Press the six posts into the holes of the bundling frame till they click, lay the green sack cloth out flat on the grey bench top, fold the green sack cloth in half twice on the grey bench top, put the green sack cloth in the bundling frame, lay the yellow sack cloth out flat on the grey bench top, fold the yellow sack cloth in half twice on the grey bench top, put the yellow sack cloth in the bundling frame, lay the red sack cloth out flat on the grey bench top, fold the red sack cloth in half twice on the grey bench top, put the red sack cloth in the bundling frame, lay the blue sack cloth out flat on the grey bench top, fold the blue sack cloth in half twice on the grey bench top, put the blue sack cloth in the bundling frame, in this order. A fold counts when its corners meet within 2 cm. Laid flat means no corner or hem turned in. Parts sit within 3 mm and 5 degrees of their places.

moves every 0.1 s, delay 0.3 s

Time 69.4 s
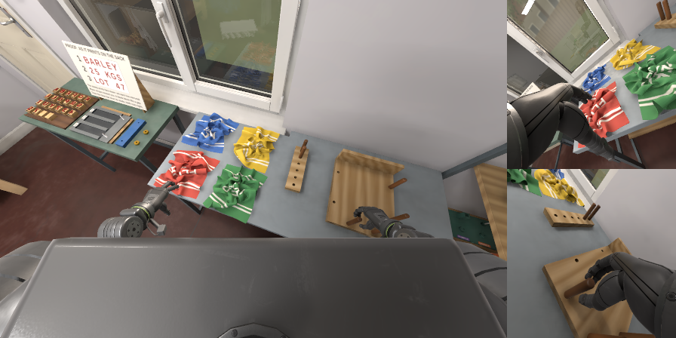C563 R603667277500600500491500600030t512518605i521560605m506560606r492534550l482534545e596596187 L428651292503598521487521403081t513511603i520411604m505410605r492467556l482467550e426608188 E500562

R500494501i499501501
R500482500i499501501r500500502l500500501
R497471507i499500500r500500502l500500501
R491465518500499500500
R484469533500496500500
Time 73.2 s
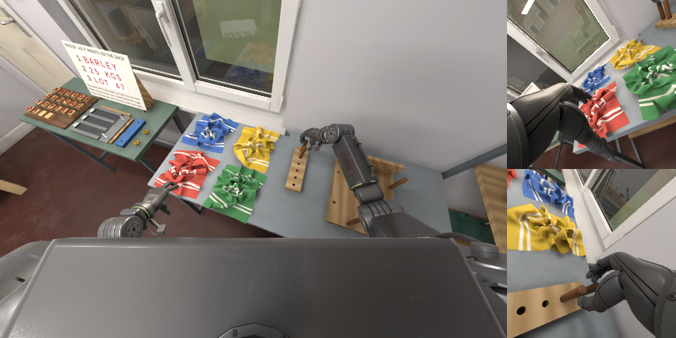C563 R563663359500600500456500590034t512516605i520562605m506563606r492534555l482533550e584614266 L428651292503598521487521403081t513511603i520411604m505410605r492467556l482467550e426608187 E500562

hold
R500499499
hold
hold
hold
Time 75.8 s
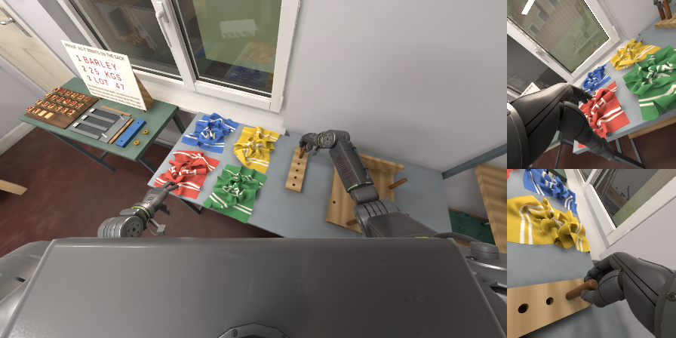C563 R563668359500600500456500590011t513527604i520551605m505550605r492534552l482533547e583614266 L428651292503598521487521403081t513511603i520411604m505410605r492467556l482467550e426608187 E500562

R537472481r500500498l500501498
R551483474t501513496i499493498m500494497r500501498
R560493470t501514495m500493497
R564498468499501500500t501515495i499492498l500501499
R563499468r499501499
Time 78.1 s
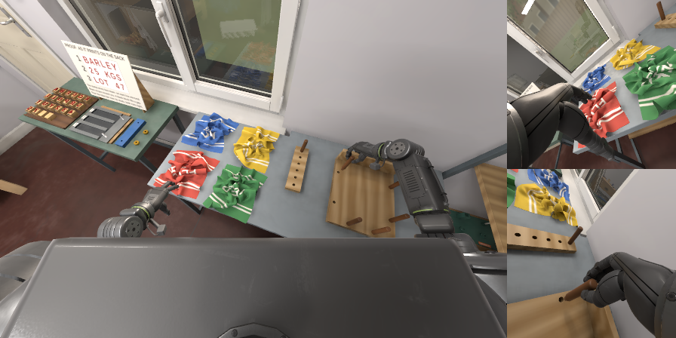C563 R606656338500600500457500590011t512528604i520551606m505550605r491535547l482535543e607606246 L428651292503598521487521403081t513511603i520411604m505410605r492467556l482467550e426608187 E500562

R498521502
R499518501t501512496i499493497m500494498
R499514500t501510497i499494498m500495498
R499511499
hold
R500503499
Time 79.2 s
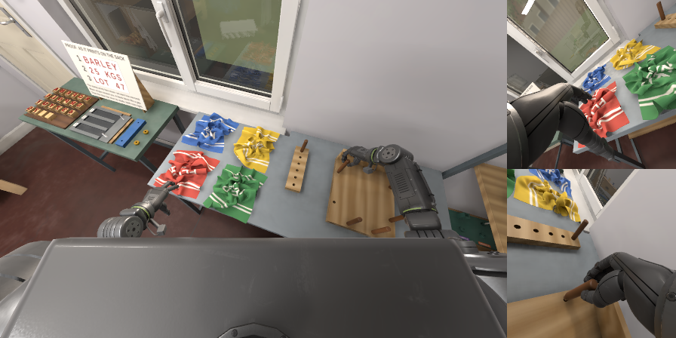C563 R606664339500600500457500590011t513527604i520551605m505550605r491536547l482535543e604608248 L428651292503598521487521403081t513511603i520411604m505410605r492467556l482467550e426608187 E500562

R499489499
R500481499
R500475499t501510497i499494498m500495498
R500478499
hold
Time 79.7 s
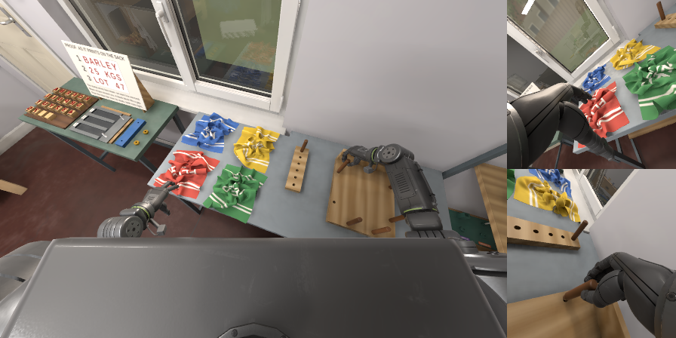C563 R606662339500600499457501590011t513527604i519551605m506550606r491536547l482535543e605607247 L428651292503598521487521403081t513511603i520411604m505410605r492467556l482467550e426608187 E500562

Rt501511497
hold
hold
R501508500
R502516500
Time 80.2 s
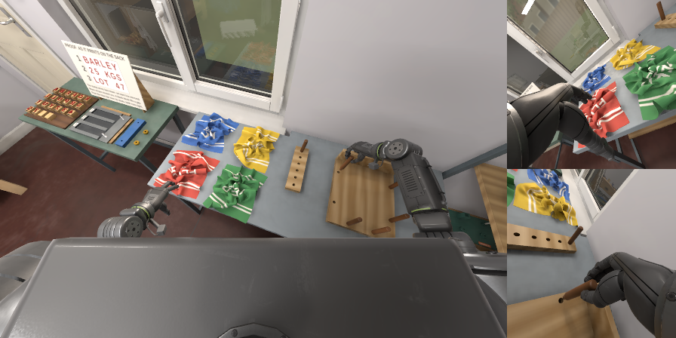C563 R606657339500600499457501590012t513527604i519551605m506550606r491536547l482535543e607606246 L428651292503598521487521403081t513511603i520411604m505410605r492467556l482467550e426608187 E500562

R502519500
R501516500
R500513500
R500511499
hold
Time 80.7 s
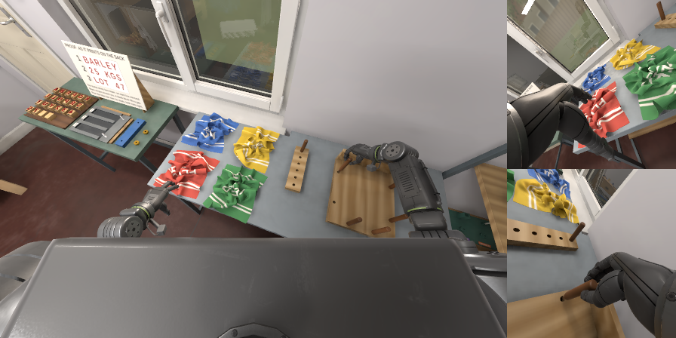C563 R607661339500600499457501590012t513527604i519551605m506550606r491536547l482535543e606607247 L428651292503598521487521403081t513511603i520411604m505410605r492467556l482467550e426608187 E500562

R500503499
hold
hold
hold
R499503499
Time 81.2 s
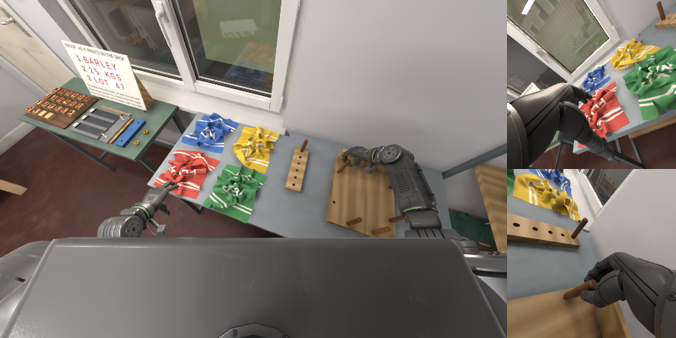C563 R607665339500600499457500590012t513527604i519551605m506550606r491536547l482535543e604608248 L428651292503598521487521403081t513511603i520411604m505410605r492467556l482467550e426608187 E500562

R499506499
R499506499
hold
hold
hold
Rt500508498i500496499m500497499
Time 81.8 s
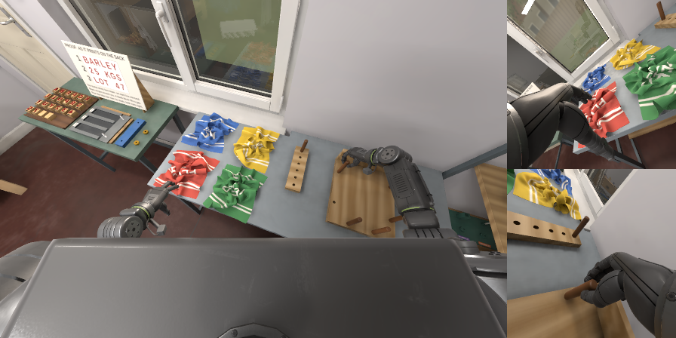C563 R607667339500600499457501590012t513527604i519551605m506550606r491536547l482535543e604608249 L428651292503598521487521403081t513511603i520411604m505410605r492467556l482467550e426608187 E500562

Rt500503500i500499500m500499500
Rt500499500i500501500m500501500
Rt500499500i499501500m500501500
Rt500498500i499502500m500502500
Rt500498500i500502500m500503500
Rt500495500i500506500m500507500r500499501l500499501
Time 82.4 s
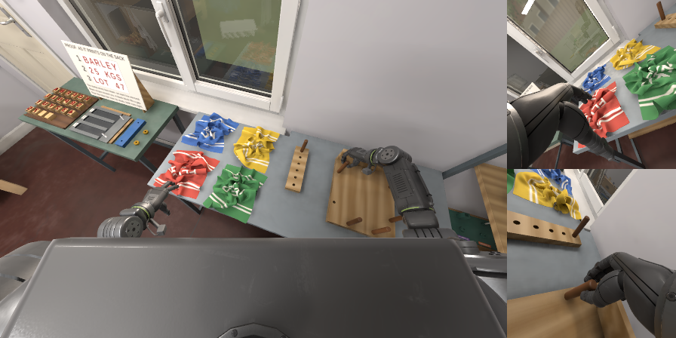C563 R607667339500600499457501590015t512525605i519553605m506552606r491536547l482535543e604608249 L428651292503598521487521403081t513511603i520411604m505410605r492467556l482467550e426608187 E500562

Rt500492500i501509500m500510500l500500503
Ri501507500r500498505l500499503
Rr500499504l501499505
Ri500501500m499501499
Rr500500502l500500502
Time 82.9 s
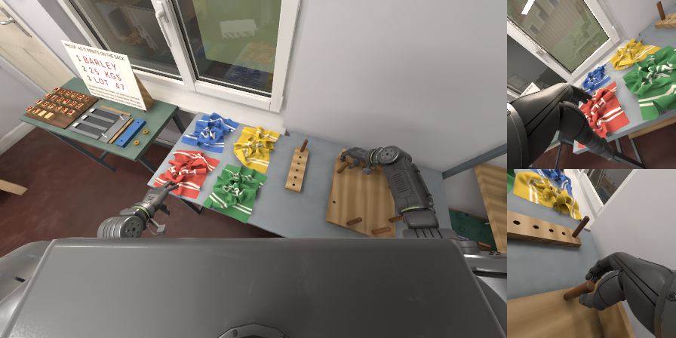C563 R607667339500600499457500590031t512518605i520561605m506562606r491535549l482535545e604608249 L428651292503598521487521403081t513511603i520411604m505410605r492467556l482467550e426608187 E500562

Rr500500502l500500501
Rl500500501
R500498499r500500502
R499489499
R498477500r500500502l500499501
R492467505
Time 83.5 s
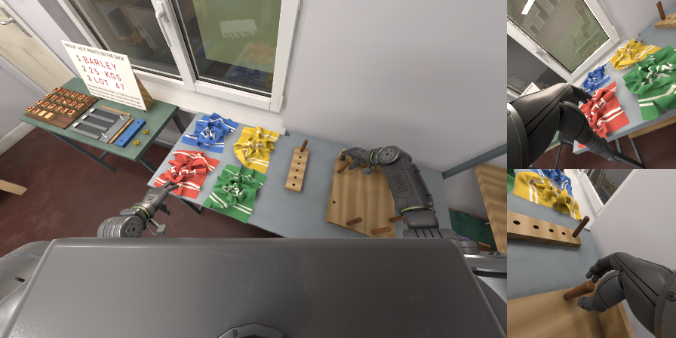C563 R607667339500600499457500590034t512516605i520562605m505562605r492534554l482534549e604608249 L428651292503598521487521403081t513511603i520411604m505410605r492467556l482467550e426608187 E500562

R483463511
R470472522
R458483530
R451493535
R449497537501499500500
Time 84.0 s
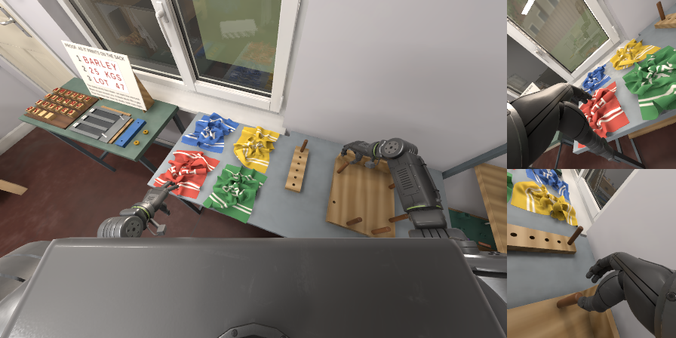C563 R602656343500600500457501590034t512516605i520562605m505562605r492534555l482533550e605606250 L428651292503598521487521403081t513511603i520411604m505410605r492467556l482467550e426608187 E500562

R448498537
R449498537
R450498535
R454498533
R461499527
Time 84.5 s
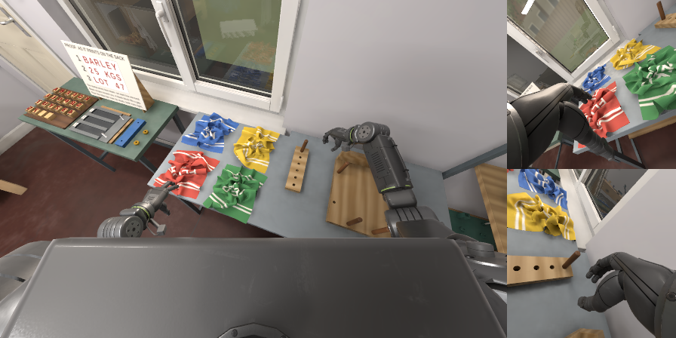C563 R582654358500600499457501590034t512516605i520562605m505562605r492534555l482533550e595609264 L428651292503598521487521403081t513511603i520411604m505410605r492467556l482467550e426608187 E500562

R470499521
R482499512
hold
hold
R500499499
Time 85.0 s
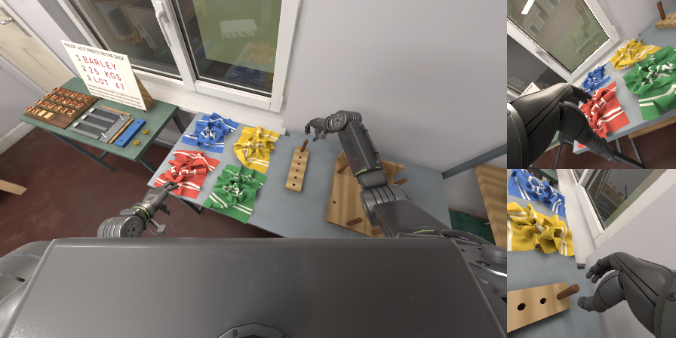C563 R566654369500600500457500590034t512516605i520562605m505562605r492534555l482533550e585608275 L428651292503598521487521403081t513511603i520411604m505410605r492467556l482467550e426608187 E500562

hold
hold
R500508499500499500500
R500517498
R500526498
R500530498
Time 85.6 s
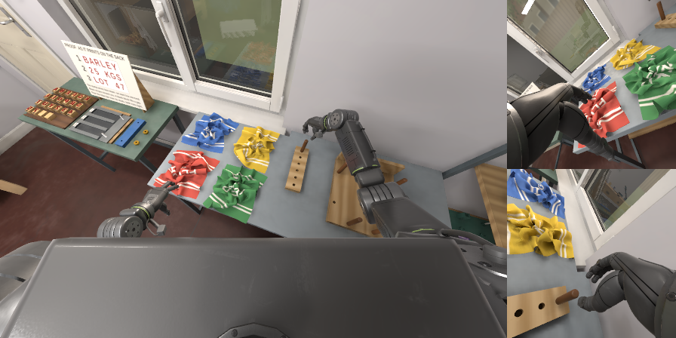C563 R566654369500600500457500590034t512516605i520562605m505562605r492534555l482533550e584608276 L428651292503598521487521403081t513511603i520411604m505410605r492467556l482467550e426608187 E500562

R500529499
R500524499
R500515499
R500507499
hold
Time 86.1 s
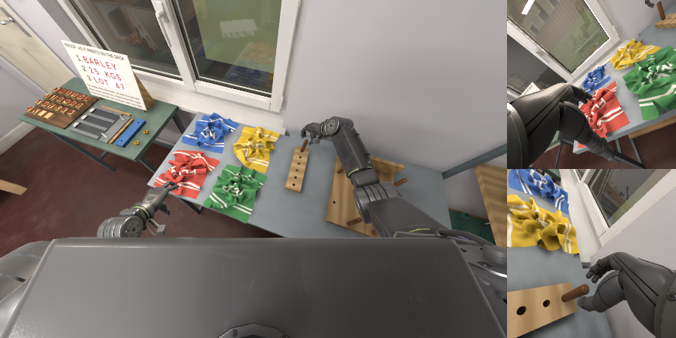C563 R566664369500600500456500590034t512516605i520562605m505562605r492534555l482533550e581609276 L428651292503598521487521403081t513511603i520411604m505410605r492467556l482467550e426608187 E500562

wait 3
Rt500504500i500497500m500498500
Rt500507500i500495500m500495500
Ri500495500
Rt500506500i500495500m500495500
Rt500505500i500495500m500495500
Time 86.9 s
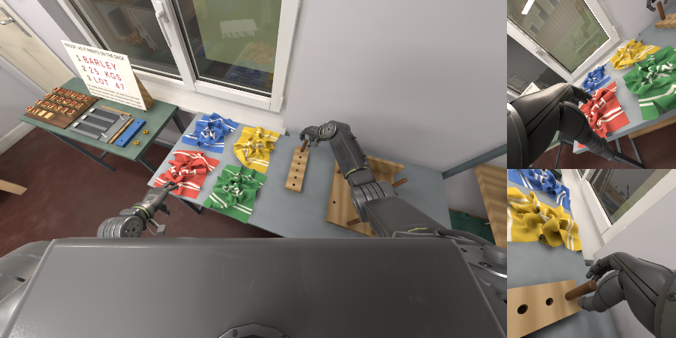C563 R566668369500600500456500590031t512518605i520561605m505561605r492534555l482533550e580609277 L428651292503598521487521403081t513511603i520411604m505410605r492467556l482467550e426608187 E500562

Rt500506500i500495500m500495500
Rt500506500i500495500m500495500
Ri500494500m500495500
Rt500501499i500499499m500495500
Rt501508498i499497499m500499499
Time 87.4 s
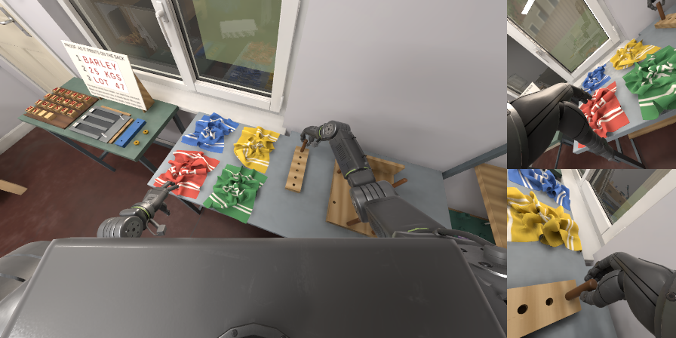C563 R566668369500600500456500590014t512527605i520553606m505553605r492534555l482533550e580609277 L428651292503598521487521403081t513511603i520411604m505410605r492467556l482467550e426608187 E500562

Rt502515495i499495498m500497498r500500498l501500498
Rt502517494i499493498m500496497
Rt501512496i499493498r500500497
Rl501500498
R500497499r500500498
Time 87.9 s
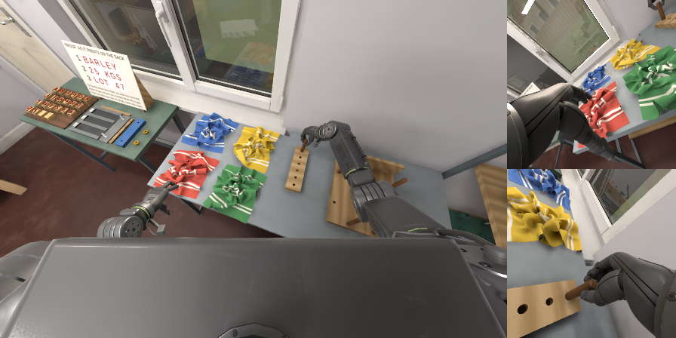C563 R566668369500600500456500590012t512528605i520552606m505552605r492534555l482533550e580609277 L428651292503598521487521403081t513511603i520411604m505410605r492467556l482467550e426608187 E500562

R500486499t501512496r500500498l501500498
R501474497r500500498l500500498
R506467485t501513496r500500498
R512468469t502514496i499492498m500494498r500500498l500500498
R520478451t502515495i498491497m500493497r500500498
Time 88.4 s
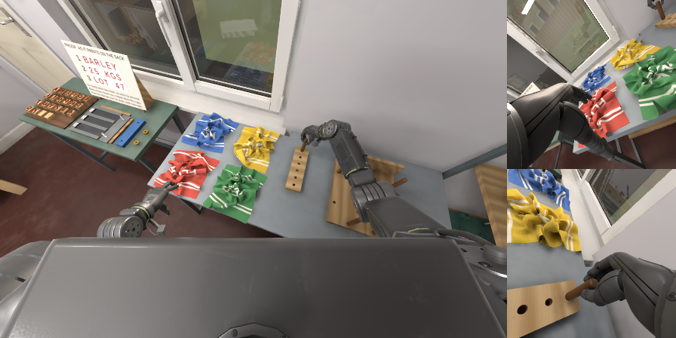C563 R566664369500600500456500590011t512529605i520552606m505552605r492534551l483533546e581609276 L428651292503598521487521403081t513511603i520411604m505410605r492467556l482467550e426608187 E500562

R524488440r500501498l500501499
R526496434l500501499e533507437
R527500432499500501500
R527501431
R527501431
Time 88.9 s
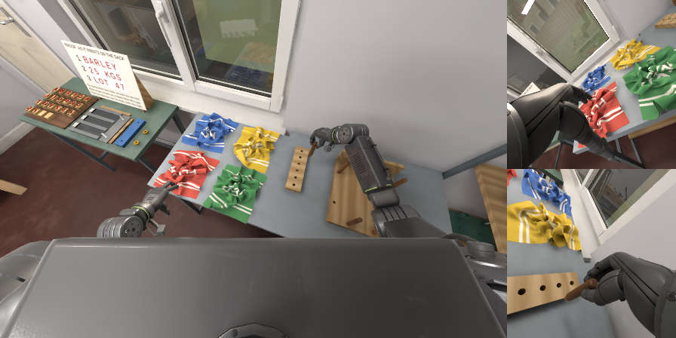C563 R573656351501600501456499590011t512529605i520552606m505552605r492534548l482533544e595612257 L428651292503598521487521403081t513511603i520411604m505410605r492467556l482467550e426608187 E500562

R527500431
R526500432r500501499l500501499
R526500434499501500500e517476436
R524500437e511476440
R521500446
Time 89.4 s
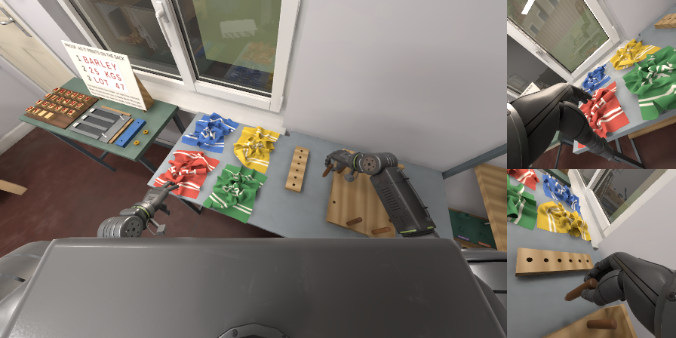C563 R585656323500600501456499590011t512529605i520552606m505552605r492535548l482534543e607608229 L428651292503598521487521403081t513511603i520411604m505410605r492467556l482467550e426608187 E500562

R517500458
R511501474
hold
hold
hold
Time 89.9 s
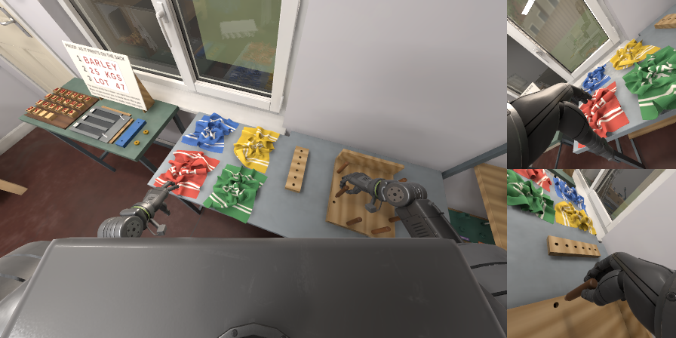C563 R593656302500600501457499590011t512529605i520552606m505552605r492535547l482535543e610599210 L428651292503598521487521403081t513511603i520411604m505410605r492467556l482467550e426608188 E500562

hold
hold
R498509499
R496518499
R496521499
R497518499
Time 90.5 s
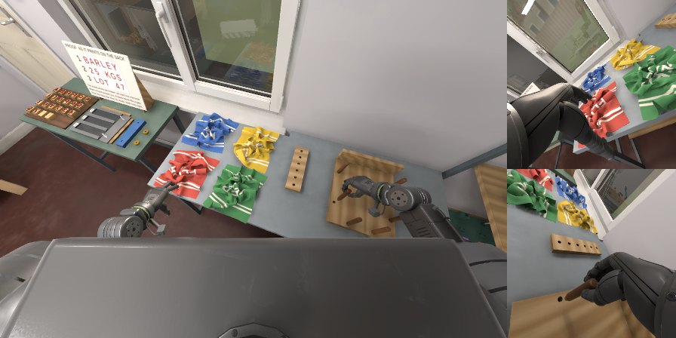C563 R593656301500600500457500590011t512529605i520552606m505552605r492535547l482535543e610599209 L428651292503598521487521403081t513511603i520411604m505410605r492467556l482467550e426608187 E500562

R498514500
R499511500
R499507500
hold
hold
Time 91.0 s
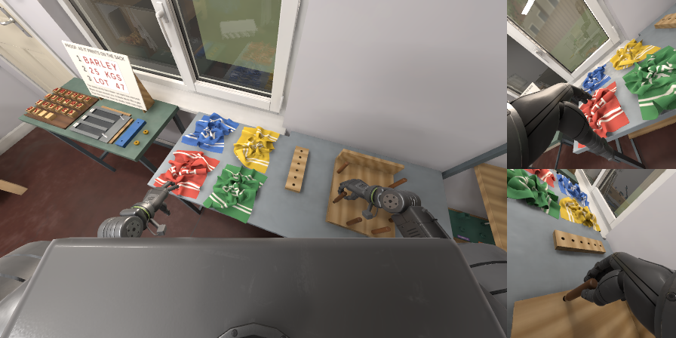C563 R592664301500600500457500590011t512529605i520552606m505552605r492535547l482535543e608602210 L428651292503598521487521403081t513511603i520411604m505410605r492467556l482467550e426608187 E500562

hold
R500504500
R501507500
hold
R500503500
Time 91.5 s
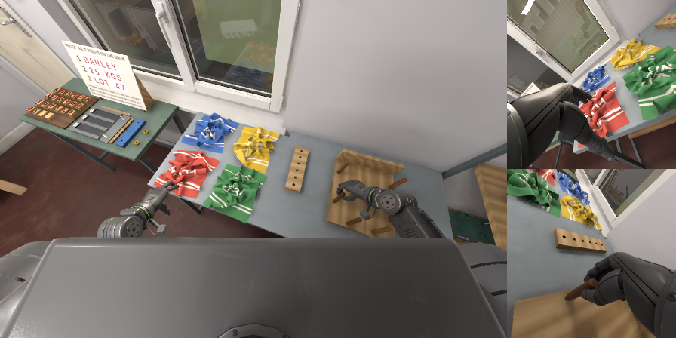C563 R592666301500600500457500590011t512529605i520552606m505552605r492535547l482535543e607602210 L428651292503598521487521403081t513511603i520411604m505410605r492467556l482467550e426608187 E500562

hold
hold
hold
Rt501508498i499495499m500497499
Rt501500500i500499500m500499500
Rt500499500i500501500m500501500
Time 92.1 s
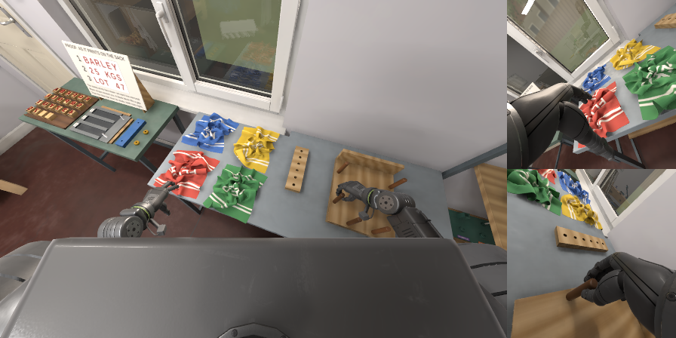C563 R592667301500600500457500590011t512529605i520552606m505552605r492535547l482535543e607603210 L428651292503598521487521403081t513511603i520411604m505410605r492467556l482467550e426608187 E500562

Rt500499500i500502500m500502500
Rt500499500i500502500m500503500
Rt500498500i500503500m500503500
Rt500491499i500507499m500508500r500499503l500500502
Rt500490499i500508499m500508500l500499502
Rm500505500r500498504l500498505
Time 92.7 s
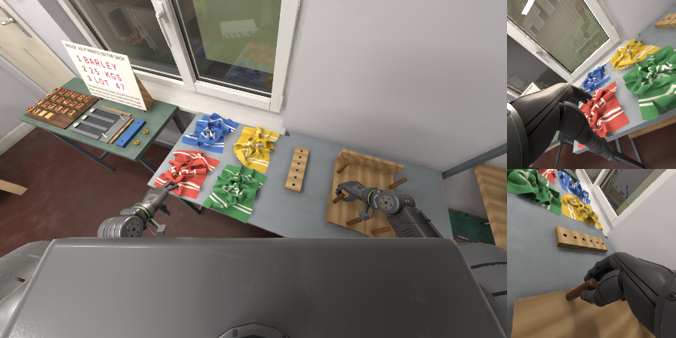C563 R592667301500600500457500590016t512526605i520554606m505554605r492535547l482535543e607603210 L428651292503598521487521403081t513511603i520411604m505410605r492467556l482467550e426608187 E500562

Rt500496500i500502500r500499505l500499503
hold
Rl501500501
R500495500r500501502l501500503
R500488500r500500501l501499502
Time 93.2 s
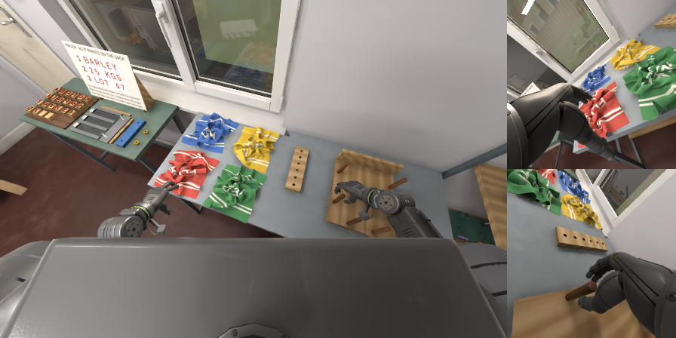C563 R592667301500600500457500590034t512516604i520562605m505562605r492533553l482533547e607603210 L428651292503598521487521403081t513511603i520411604m505410605r492467556l482467550e426608187 E500562

R500479500l500500502
R499472500
R499471500
R500473500
R500481500
